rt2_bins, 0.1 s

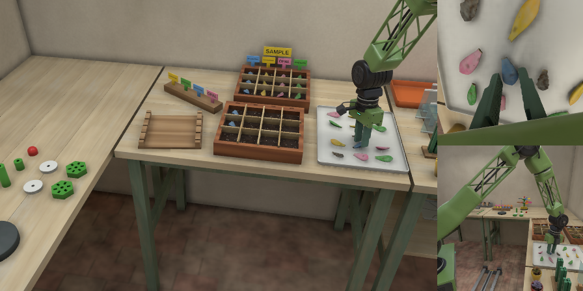R 769 -104 14, -13 2 -99, 98 -12 -13, 27. Base. Camera -31 787 831, 72 -35 -60, -43 -90 1

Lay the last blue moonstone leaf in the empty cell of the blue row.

0 128 128 126 128 128 128 189 128 128 128
